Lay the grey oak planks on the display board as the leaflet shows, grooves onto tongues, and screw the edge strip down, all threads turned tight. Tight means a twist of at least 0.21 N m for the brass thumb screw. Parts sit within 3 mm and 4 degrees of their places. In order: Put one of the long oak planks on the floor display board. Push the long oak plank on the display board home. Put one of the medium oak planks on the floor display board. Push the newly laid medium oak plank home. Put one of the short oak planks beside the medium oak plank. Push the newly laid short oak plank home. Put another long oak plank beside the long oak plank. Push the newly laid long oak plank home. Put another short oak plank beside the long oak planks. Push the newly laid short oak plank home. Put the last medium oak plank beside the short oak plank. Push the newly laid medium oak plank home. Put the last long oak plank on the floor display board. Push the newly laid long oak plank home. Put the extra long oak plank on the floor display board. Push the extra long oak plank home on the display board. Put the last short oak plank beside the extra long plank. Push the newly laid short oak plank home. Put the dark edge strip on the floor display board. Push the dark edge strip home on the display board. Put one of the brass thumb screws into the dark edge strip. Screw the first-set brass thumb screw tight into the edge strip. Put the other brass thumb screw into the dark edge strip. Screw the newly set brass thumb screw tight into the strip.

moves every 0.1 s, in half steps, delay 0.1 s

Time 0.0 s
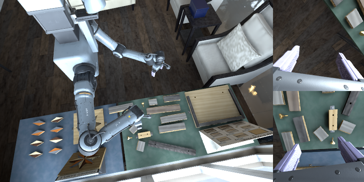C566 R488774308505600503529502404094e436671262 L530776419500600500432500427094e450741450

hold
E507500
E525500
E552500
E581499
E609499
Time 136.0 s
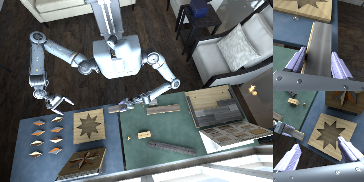C566 R360751327551582473431521431094e324680424 L445821350423562481476500597062e567784396

L537450447500472500500
L547480436500466500500
L554496437500466500500
L557498438500464500500
L563500437498462501500
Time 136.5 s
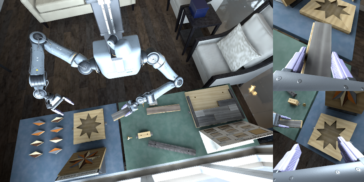C566 R360751327551582473431521431094e324680424 L459814334433562459448500585062e572780399

L565500441498464501500
L569498445500464500500
L572500446500464500500
L574500450500464500500
L578498454500464500500
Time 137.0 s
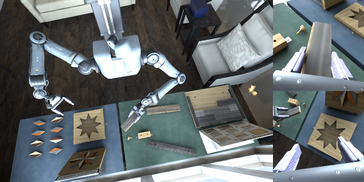C566 R360751327551582473431521431094e324680424 L478815318451562438422500562062e577777405

L580498458500464500500
L585500460499464498500
L585500464500464500500
L587498468498464501500
L589498473500464500500
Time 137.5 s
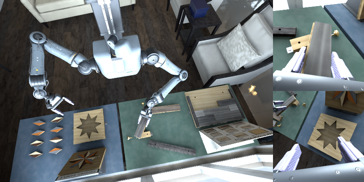C566 R360751327551582473431521431094e324680424 L502814308475562425405500532062e581773410

L593500476500464500500
L594498480499464498500
L595498486499464498500
L595500491500464500500
L597500494500464500500
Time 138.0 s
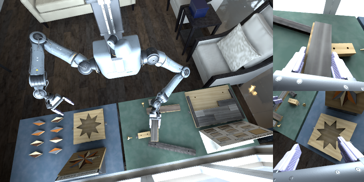C566 R360751327551582473431521431094e324680424 L528814303502562421400500497062e585768415

L598498498500464500500
L599498504500464500500
L599498509499464498500
L599500513499464498500e509486518
L600500519500464500500
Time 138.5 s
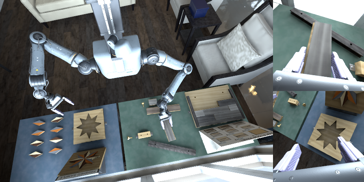C566 R360751327551582473431521431094e324680424 L556814305529561427407500463062e589763419

L600498524500464500500
L598498529500464500500
L597498532500464500500
L597498536500464500500
L595498542500464500500e498500529
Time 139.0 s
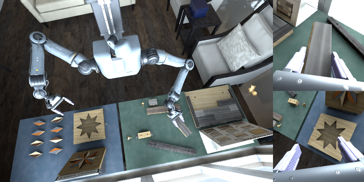C566 R360751327551582473431521431094e324680424 L584814313552562441426499433062e591758426

L594500549502464499500e493508532
L592500554502464499500e491510533
L589498558499462498500e488512535
L586498561499462498500e481520535
L582500565500464500500e481520535
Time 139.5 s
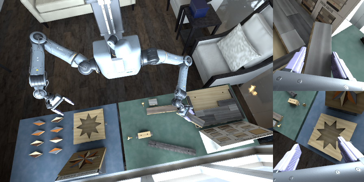C566 R360751327551582473431521431094e324680424 L609814329570562463453500412062e588762436

L582500570500464500500
L581498574502464499500
L577498579502464499500
L570498582500464500500
L569498585500464500500
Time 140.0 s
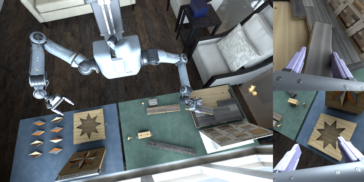C566 R360751327551582473431521431094e324680424 L631814350578562489486500401062e582768445

L564500589500464500500
L560500589501466497500
L547498577501470497500
L534498559500478500500
L517498532500488500500
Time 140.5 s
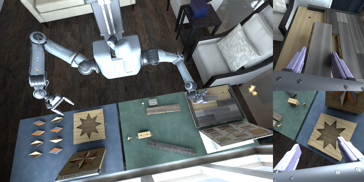C566 R360751327551582473431521431094e324680424 L645814372578562512516500401062e576771451

hold
hold
hold
hold
hold
L501524497
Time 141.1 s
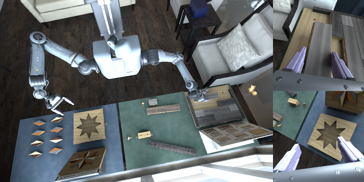C566 R360751327551582473431521431094e324680424 L646814374578562514517500401062e576771451

L501550497
L502554499
L500546500
L492530497
L486512493
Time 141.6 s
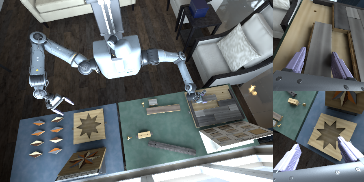C566 R360751327551582473431521431094e324680424 L645826373578561514517500402062e580767449

L491502485
L498502477
L502500481
hold
hold
